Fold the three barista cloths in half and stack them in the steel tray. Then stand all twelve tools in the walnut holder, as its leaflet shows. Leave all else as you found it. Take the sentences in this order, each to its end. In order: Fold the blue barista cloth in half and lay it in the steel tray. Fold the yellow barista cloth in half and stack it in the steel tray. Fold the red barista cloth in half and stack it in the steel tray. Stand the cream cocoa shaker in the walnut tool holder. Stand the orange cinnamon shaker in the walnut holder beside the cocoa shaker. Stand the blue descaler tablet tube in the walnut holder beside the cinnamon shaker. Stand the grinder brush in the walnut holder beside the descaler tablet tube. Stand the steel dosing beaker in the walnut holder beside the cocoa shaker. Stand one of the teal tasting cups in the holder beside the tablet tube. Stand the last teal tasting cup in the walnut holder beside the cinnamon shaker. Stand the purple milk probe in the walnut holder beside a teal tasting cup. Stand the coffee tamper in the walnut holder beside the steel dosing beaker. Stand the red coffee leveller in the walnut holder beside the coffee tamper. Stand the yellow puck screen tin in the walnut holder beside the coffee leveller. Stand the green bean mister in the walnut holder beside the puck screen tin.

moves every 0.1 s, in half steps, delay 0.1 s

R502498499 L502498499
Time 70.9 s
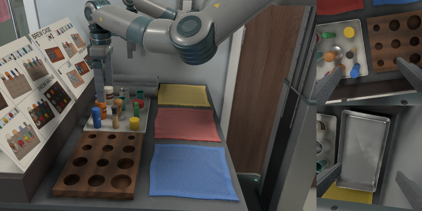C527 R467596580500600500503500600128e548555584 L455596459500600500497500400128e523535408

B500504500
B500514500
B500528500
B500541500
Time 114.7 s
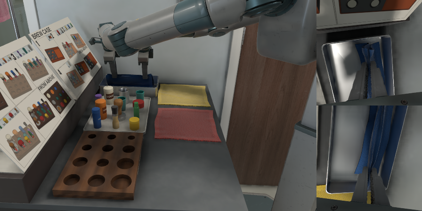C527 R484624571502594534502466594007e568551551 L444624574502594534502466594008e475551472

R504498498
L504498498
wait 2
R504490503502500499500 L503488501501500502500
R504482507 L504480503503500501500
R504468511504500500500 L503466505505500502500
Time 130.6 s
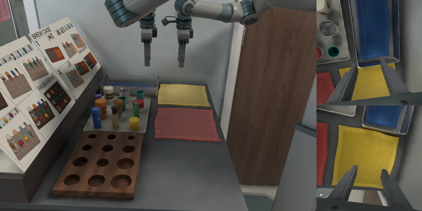C527 R532602554500599514502486599056e612543573 L492602556500599514501486599054e478526463

R587578505485504502500 L587576505487504501503
R582580507484506500500 L580580508487506501500
R573578508486506499500 L571576509487506501500
R561568507488504500500 L559568508488506502500
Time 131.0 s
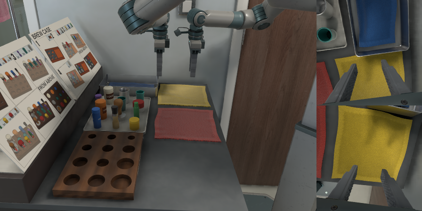C527 R547617555501600505505495600056e627548575 L507617558501600505504495600057e487533472

R550558507489504501500 L551558506489504501500
R540546506 L539544504
R529534502494502501500 L529532502496502500500
R519520501 L516518500
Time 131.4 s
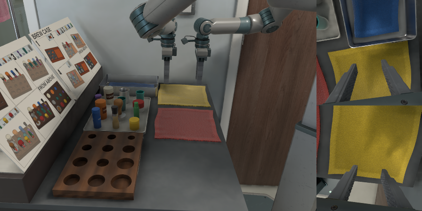C527 R553624556500600501506499600056e636551575 L513624558500600500506500600057e493537477

hold
R502500499
hold
hold
hold
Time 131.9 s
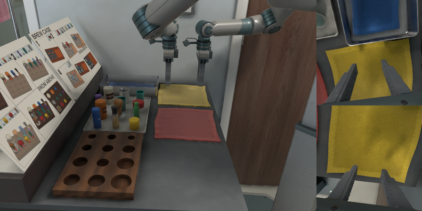C527 R554625556500600500506500600056e637551575 L514626559500600500506500600057e494537478

hold
R499498498 L499498498
hold
hold
R499498498
L502498499
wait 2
R502510499 L502510499
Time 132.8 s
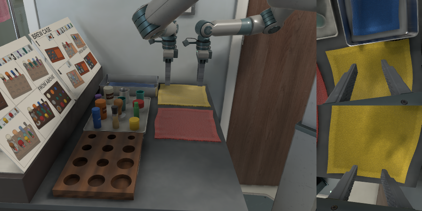C527 R554625556500600500506500600056e636551575 L514626559500600500506500600057e494537478

R501522497 L502522499
R501542497500502500500 L499542498
R499554498 L497554499501502502500
R498558496 L498556501
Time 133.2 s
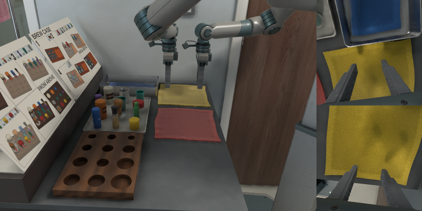C527 R553631556500600500507500600056e636553573 L513632559500600500506500600057e497539479

R499554498501502502500 L500552500
R499542498 L500540500500502500500
R502532499 L501530497
R501518497 L500516500
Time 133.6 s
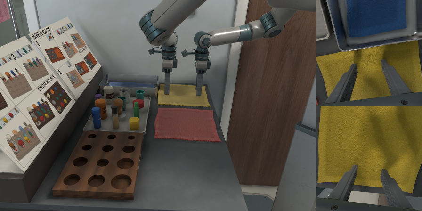C527 R553639556500600500508500600056e636555570 L513640559500600500508500600057e501542480

hold
hold
L502498499
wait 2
R502500499 L502500499
R502502499 L501502497
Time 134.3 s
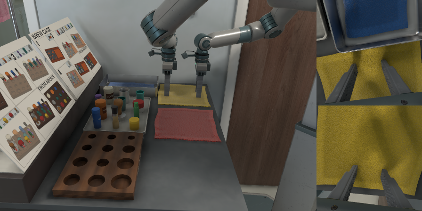C527 R553641556500600500508500600056e636556569 L513641559500600500508500600057e501542481

R502504499 L501504497
R501506497 L501504497500500500497
R501506497 L501506497
R501506497
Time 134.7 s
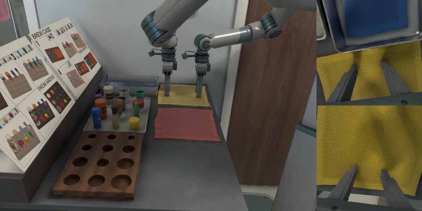C527 R553641556500600500508500600056e635556569 L513641559500600500508500600054e502543481

hold
hold
hold
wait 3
R501504497500500500492 L501504497500500500493
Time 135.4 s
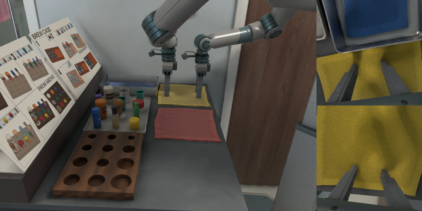C527 R553641556500600500508500600056e635556569 L513641559500600500508500600054e502543481

L501502497
R502502499
L501504497
R502504499500500500490 L501504497500500500490
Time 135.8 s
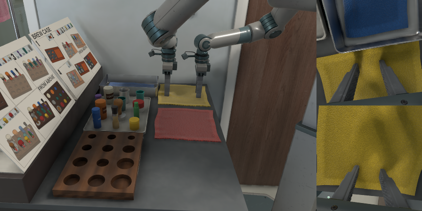C527 R553641556500600500508500600048e635556569 L513641559500600500508500600048e502543481

R502504499500500500490 L501504497500500500490
hold
L501502497
R502504499500500500493 L501502497500500500493
L501504497
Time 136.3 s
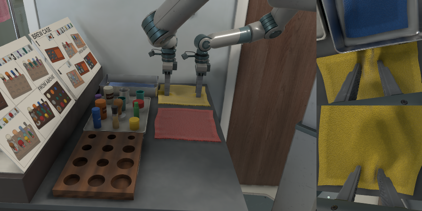C527 R553641556499600500508500600032e635556569 L513641559500600500508500600032e502543481

hold
hold
R502504499500500500490 L501504497500498500490
R502504499500500500490 L501504497500498500490
hold
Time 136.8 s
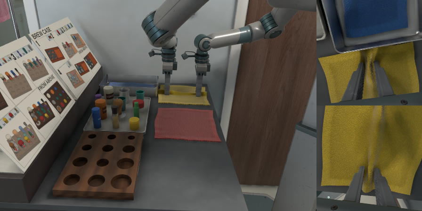C527 R553641556499600500508500600023e635556569 L513641559500600500508500600022e502543481

hold
R502504499502502499492 L501504497500500500493
hold
hold
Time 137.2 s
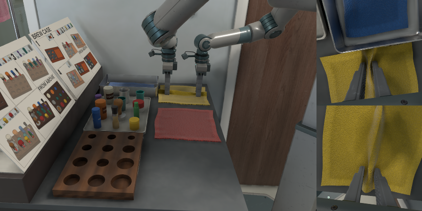C527 R553641556499600500508500600016e635556569 L513641559500600500508500600016e502543481

R502504499500500500500
R502504499500500500493 L501504497500500500492
hold
hold
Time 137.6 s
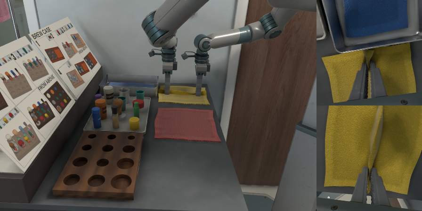C527 R553641556500600500508500600008e635556569 L513641559500600500508500600007e502543481

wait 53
R504492500499498498500 L500490496
R505478497 L501476493
R507456496 L501454490500500500495
R505436493 L504434491
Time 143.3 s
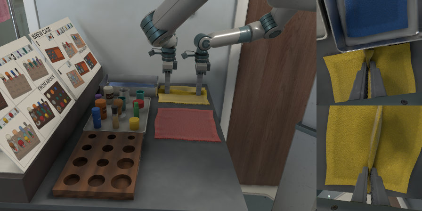C527 R553639556500600500508500600008e636555570 L513639559500600500508500600004e500542479

R506418490 L504416491
R506410490 L503408489
R502404492 L500404488
R498404492 L496404489
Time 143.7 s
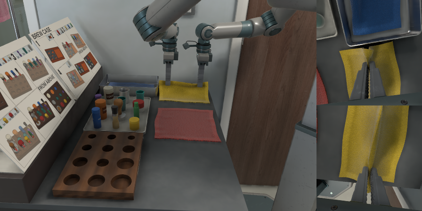C527 R554625554500600500508500600008e637552574 L514624557500600501508499600004e493538476

R491404491499498498495 L491402489
R484406493 L484404488498498501500
R469410494499496498500 L470408491
R457418496 L455418493500496500500
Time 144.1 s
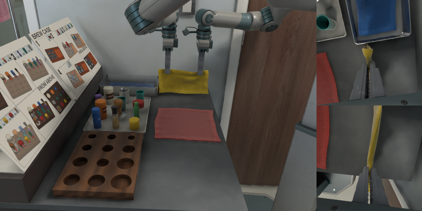C527 R551609553500600500507500600005e633548577 L511609556499600500507500600004e487532474

R437432503504496498500 L438430500504496498500
R427448508511498499500 L424448503508498498500
R414462511515498498500 L414462511513500499500
R409472514516500500500 L409472514516500500500
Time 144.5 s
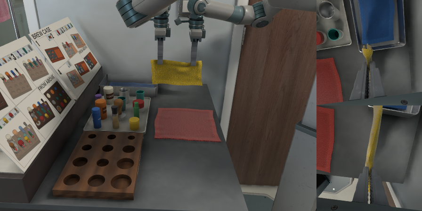C527 R540599555501600504505496600005e620543577 L500599556500600504506496600004e481526471

R407480515516500500500 L407478515516500500500
R408482516516500500500e406460479 L407480517518500499500
R409482521518500499500 L409480521518500499500
R409478525518500499500 L409478525518500499500
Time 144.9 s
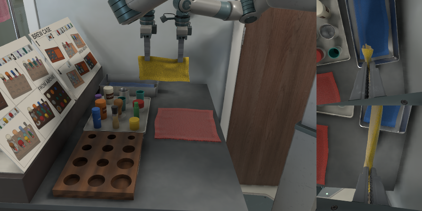C527 R524596557502599513505487599005e604537573 L484596559501599513506487599004e477523465

R413472532519500501500 L413472532521500500500
R419466540521500500500 L419466540522498499500
R431456552523500501500 L430456550525498500500
R440450561525498500500 L439448559525500500500
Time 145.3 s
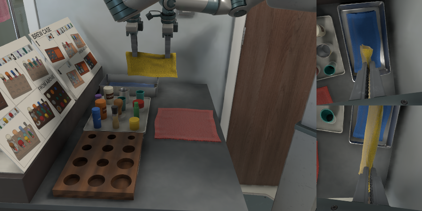C527 R509592563503597524505476597005e590529568 L470591565502597524505476597004e474520464

R447444566528498501500 L445442567526500502500
R451442568527498499500 L452440570526500502500
R453440572527500499500 L454440569527500499500
R453440572525500500500 L454440569527500499500
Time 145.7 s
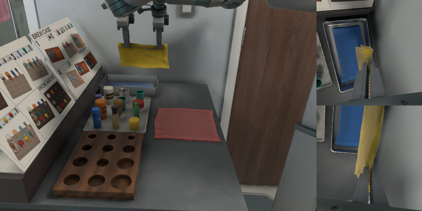C527 R500583574503593537504462593005e582520566 L460582577502593538505462593004e474517467

R455440571526500502500 L454440569527500499500e505478534
R454442569525500500500 L454440569527500499500e508478539
R457442567525500500500 L457442567525500500500e509476541
R460446563525500500500 L460444563525498500500
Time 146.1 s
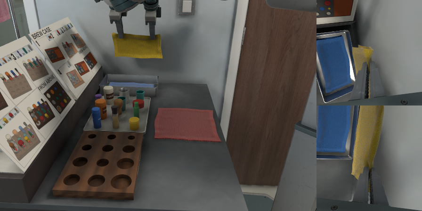C527 R492573586504587550504450587005e574511563 L452572588504586550505449586004e475513472

R466452555522498499500 L464450554521498500500
R471458546518498499500 L472458545518498499500
R479466537514498501500 L479466537514500501500
R485474527512500500500 L487476526512500500500
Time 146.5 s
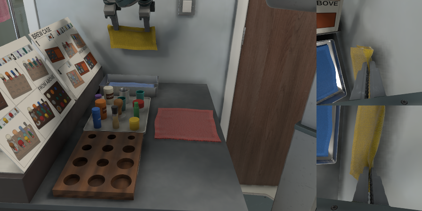C527 R486566594504581559503441581005e568504558 L446566596504581559504441581004e476510477

L494484515
hold
hold
R504496500
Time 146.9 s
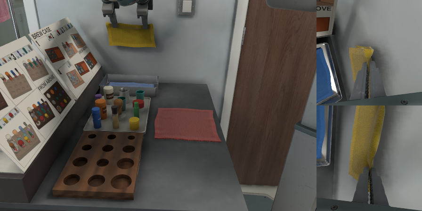C527 R484565596504579561504439579005e567503557 L445564598504579561505439579004e476510478

hold
hold
hold
hold
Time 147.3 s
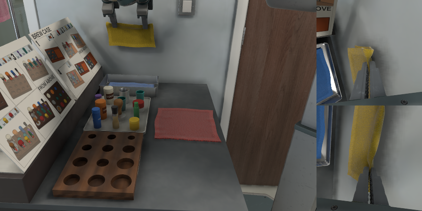C527 R484565596504579561504439579005e567503557 L445564599504579561505439579004e476510478

R509498500 L504496500
L507494501
hold
hold
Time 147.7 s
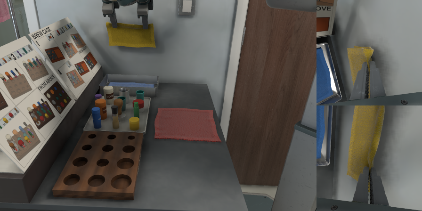C527 R485565597504579561504439579005e567503557 L445564599504579561504439579004e476510478

L504496498
hold
hold
hold
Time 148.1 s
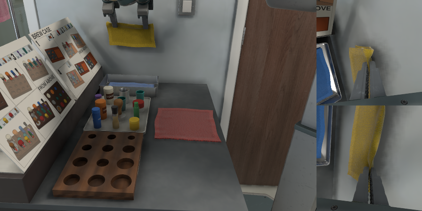C527 R485565596504579561504439579005e567503557 L445564599504579561505439579004e476510478

hold
hold
hold
hold
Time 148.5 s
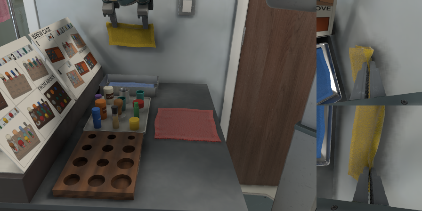C527 R485565597504579561504439579005e567503557 L445564599504579561504439579004e476510478

hold
hold
hold
L504498500
